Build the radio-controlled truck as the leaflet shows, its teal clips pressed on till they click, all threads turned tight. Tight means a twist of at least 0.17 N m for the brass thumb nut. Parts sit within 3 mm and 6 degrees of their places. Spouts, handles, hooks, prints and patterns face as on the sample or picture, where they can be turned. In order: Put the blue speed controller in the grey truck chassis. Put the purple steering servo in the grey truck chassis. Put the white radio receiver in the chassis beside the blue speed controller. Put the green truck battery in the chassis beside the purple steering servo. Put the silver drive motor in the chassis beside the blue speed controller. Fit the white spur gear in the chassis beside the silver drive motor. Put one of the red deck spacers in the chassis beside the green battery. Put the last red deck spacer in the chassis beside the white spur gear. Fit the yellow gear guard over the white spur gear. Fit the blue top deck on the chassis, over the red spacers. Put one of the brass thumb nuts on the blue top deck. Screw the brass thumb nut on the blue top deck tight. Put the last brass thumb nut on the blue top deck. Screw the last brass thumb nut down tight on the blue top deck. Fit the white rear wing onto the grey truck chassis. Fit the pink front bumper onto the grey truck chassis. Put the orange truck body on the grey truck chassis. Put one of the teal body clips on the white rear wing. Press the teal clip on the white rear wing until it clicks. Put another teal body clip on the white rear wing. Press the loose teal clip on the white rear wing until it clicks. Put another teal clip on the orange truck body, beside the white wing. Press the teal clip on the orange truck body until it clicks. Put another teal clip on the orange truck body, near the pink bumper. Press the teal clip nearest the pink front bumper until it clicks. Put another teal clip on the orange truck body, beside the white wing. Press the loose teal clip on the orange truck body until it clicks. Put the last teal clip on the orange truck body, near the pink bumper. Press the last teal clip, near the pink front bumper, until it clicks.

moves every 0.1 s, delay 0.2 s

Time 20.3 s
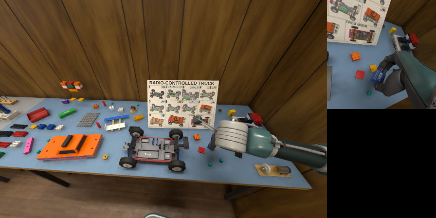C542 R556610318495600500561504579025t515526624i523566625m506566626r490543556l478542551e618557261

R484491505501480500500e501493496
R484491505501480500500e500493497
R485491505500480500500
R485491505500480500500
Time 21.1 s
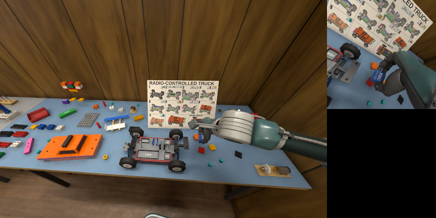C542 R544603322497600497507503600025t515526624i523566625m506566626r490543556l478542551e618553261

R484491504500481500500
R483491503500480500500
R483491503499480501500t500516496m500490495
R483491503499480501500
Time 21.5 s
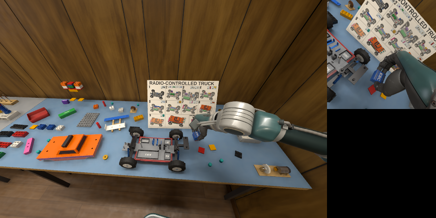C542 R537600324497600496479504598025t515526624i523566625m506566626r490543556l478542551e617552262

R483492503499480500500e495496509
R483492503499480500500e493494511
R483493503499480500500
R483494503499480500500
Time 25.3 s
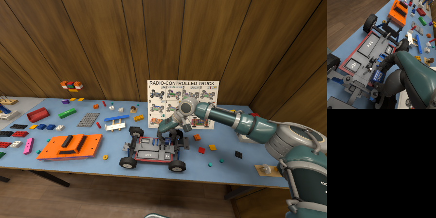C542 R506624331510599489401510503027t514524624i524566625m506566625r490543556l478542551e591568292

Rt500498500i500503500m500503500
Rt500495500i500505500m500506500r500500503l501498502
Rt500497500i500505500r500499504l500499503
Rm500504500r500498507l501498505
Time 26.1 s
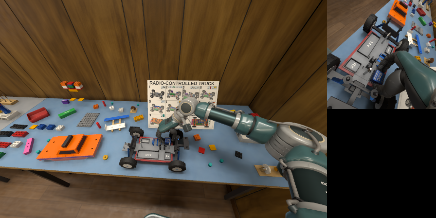C542 R506624331510599489401510503040t514519624i524574625m506574625r490541562l478540556e591568292

R499488499l500500502
R499481499r500500502
R499476499500501499500
R498477503501505500500l501500501
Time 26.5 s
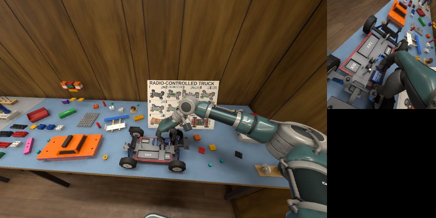C542 R506622331510599489401510503040t514519624i524574625m506574625r490541565l478540558e591567292

R495482508501511501500
R493490511501516501500e500491501
R492494512502518501500e501492500
R491496512502518501500e501492500
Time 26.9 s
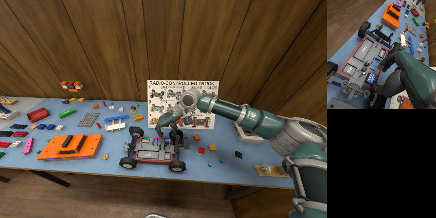C542 R505613333508599489401510511040t514519624i524574625m506574625r490541566l479539559e592563292

R491498512502518501500
R491499512503518501500
R491499512503518501500
R492499512503518501500
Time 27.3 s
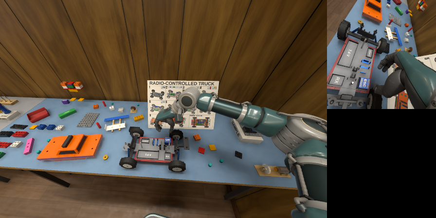C542 R502611338504599490407508536040t514519624i524574625m506574625r490541566l479539559e592560292

R492499512503518501500
R491499512503518501500
R490499512502518500500
R491500513502519500500e490493507
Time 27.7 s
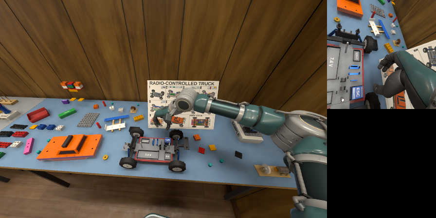C542 R499611344501600493419504559040t514519624i524574625m506574625r490541566l479539559e590558294

R491500513503519500500
R491499513503518500500
R491500512502518499500
R492500512502518499500
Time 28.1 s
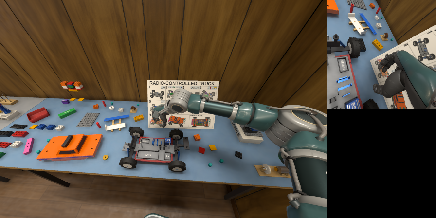C542 R495611350499600497438502578040t514519624i524574625m506574625r490541566l479539559e586556296

R492500512502516499500
R494500509502512499500
hold
hold
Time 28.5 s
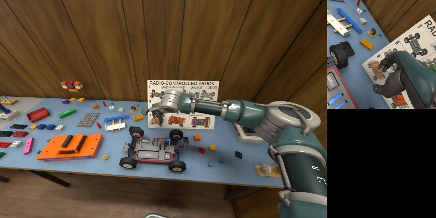C542 R492611355499600500459500591040t514519624i524574625m506574625r490541566l479539559e580556300

hold
hold
hold
B500503500
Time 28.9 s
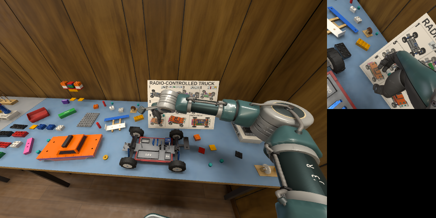C542 R492611356500600501464499593040t514519624i524574625m506574625r490541566l479539559e578556301

B501508501
B502515502
B503522503
B504528504
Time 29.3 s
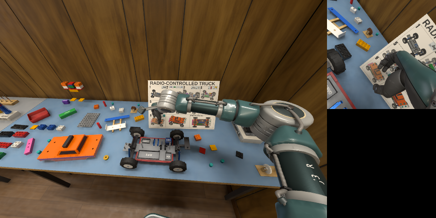C542 R491611356499600501464499593040t514519624i524574625m506574625r490541566l479539559e578556301

B505534504
B505539505
B505544505
B506549506
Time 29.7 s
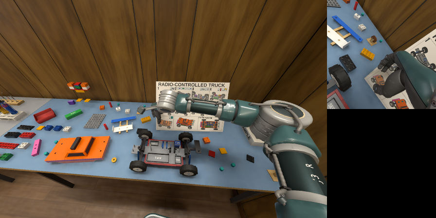C542 R491611356500600501464499593040t514519624i524574625m506574625r490541566l479539559e579556300

B507554507
B507558508
B507561508
B508565508
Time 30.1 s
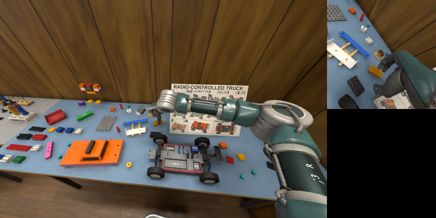C542 R491611356500600501464499593040t514519624i524574625m506574625r490541566l479539559e581556300

B509568508
B509570508
B509571509
B509572509
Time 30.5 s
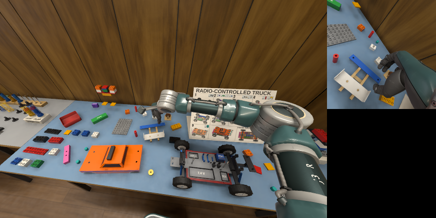C542 R491611356500600501464499593040t514519624i524574625m506574625r490541566l479539559e581556300

B509573509
B509573509
B509573509
B509572509
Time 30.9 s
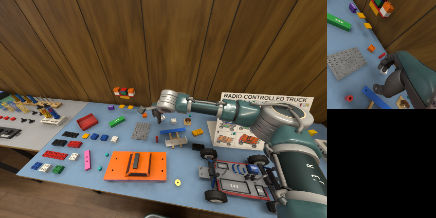C542 R492611356500600501464499593040t514519624i524574625m506574625r490541566l479539559e582556299

B509571509
B508568509
B508565508
B508562508
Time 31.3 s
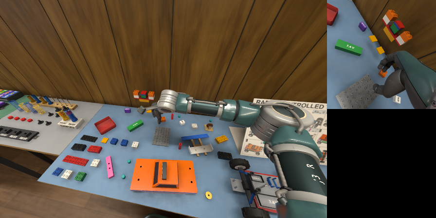C542 R492611356500600501464499593040t514519624i524574625m506574625r490541566l479539559e582556299

B507559507
B507555507
B506550506
B506545506
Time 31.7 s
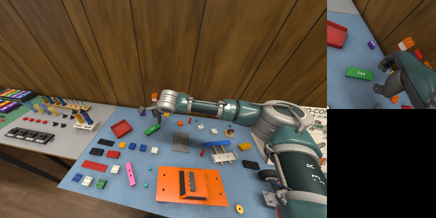C542 R492611356500600501464499593040t514519624i524574625m506574625r490541566l479539559e581556299

B505540505
B505535504
B504529503
B503523503
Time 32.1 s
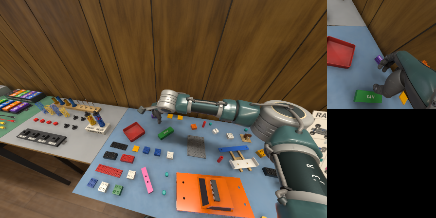C542 R492611356500600501464499593040t514519624i524574625m506574625r490541566l479539559e580556300

B502517502
B501510501
hold
hold
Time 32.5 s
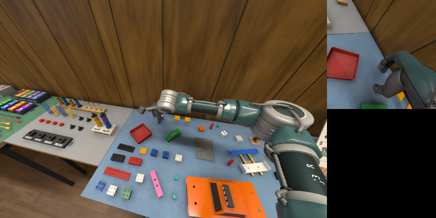C542 R492611356500600501464499593040t514519624i524574625m506574625r490541566l479539559e579556300

hold
hold
hold
hold
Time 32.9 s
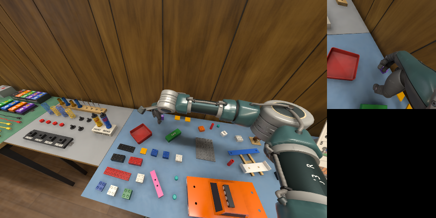C542 R492611356500600501464499593040t514519624i524574625m506574625r490541566l479539559e578556301

R495504506500503500500t501504500i500496500m500496500
R492508514500506500500t501505500i500498500m500498500r500500499
R489514524499510499500t500502500r500499500
R489518532498512499500t500503500i500499500m500499500
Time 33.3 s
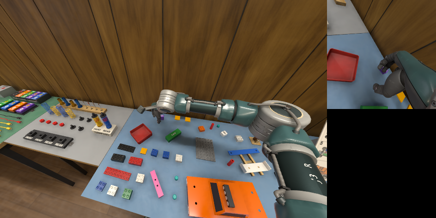C542 R491612358499600501466499594036t515521624i524572625m506572625r490541566l479539559e577556301

R493522537496515499500t501509498i500495499m500495499r500500498l500500499
R501523539493516499500t500501500i500499500m500499500r500501500l500499500
R510522536491515499500t500507498i500497499m500496499r500500499l500500499
R517519530490513499500t499496501i500501501m500501501r500500501l500500501e473507505
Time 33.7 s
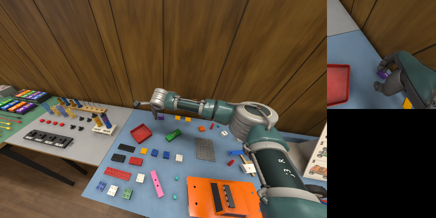C542 R488620371501600496484504599027t516528624i524569625m506569625r490540565l479539559e565561306

R519514521491510499500
R517508514494507499500
R509504506497503500500
R503501501499501500500
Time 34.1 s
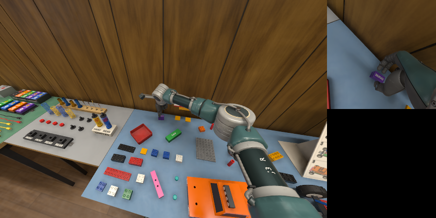C542 R495627382500598481501519598029t515525624i524570626m506569626r490540566l478539560e554564308

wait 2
R499499499
hold
R500499499
R501499499
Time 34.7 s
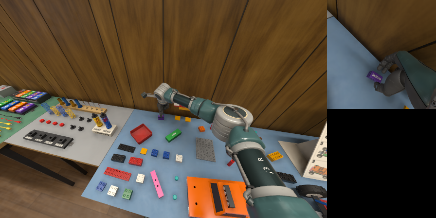C542 R496628383499598480503520598030t515525624i524570626m506570626r490540566l478539560e553565308

hold
hold
hold
R499506499
R498513498
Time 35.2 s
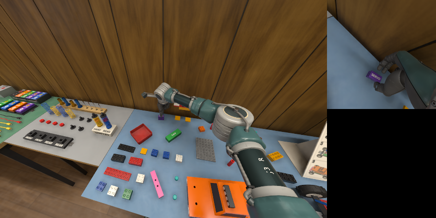C542 R497628383499598480503520598030t515525624i524570626m506570626r490540566l478539560e553565308

R498517498
R499515499
R500509499
hold
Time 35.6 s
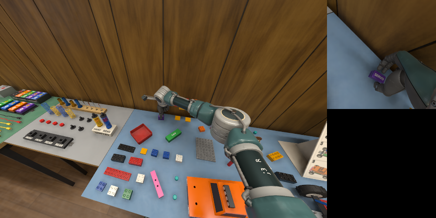C542 R496633383499598480503520598030t515525624i524570626m506570626r490540566l478539560e552568307

hold
hold
Rt500506500i500494500m500494500
hold
Ri500493500m500494500
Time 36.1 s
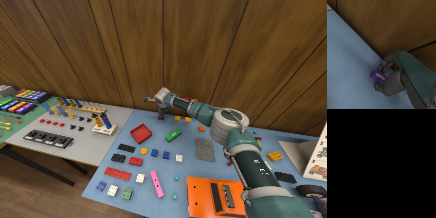C542 R497635383499598480503520598030t515525624i524570626m506570626r490540566l478539560e552569307

Rt500505500i500493500m500494500
Rt500499500i500493500m500494500
Rt501504499i500497499m500498499
Rt501512497i499496498m500497498r500500498l500500498
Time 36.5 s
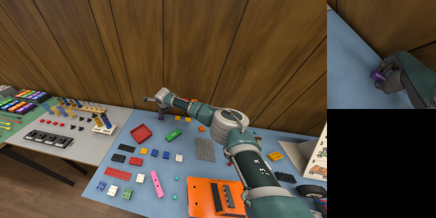C542 R497634383499598480503520598018t515529625i524562626m506563626r490540566l478539560e552569307

Rt502520494i499495497m500495496r500500497l501500497
R499495499t502519494i498492497m499493496
R499488499t502518494i498490497m499491496r500500497l501501497
R499482499m499490496r500500497
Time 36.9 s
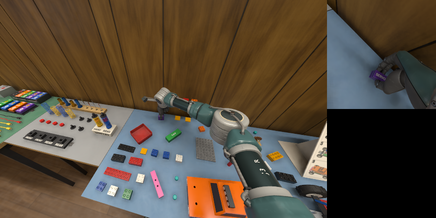C542 R497634383499598480503520598016t515531624i524562626m507563625r490540564l479539558e552569307

R500481499t502516495l500500498
R500485499r500500497l500500498
hold
Rr500501497l500501498
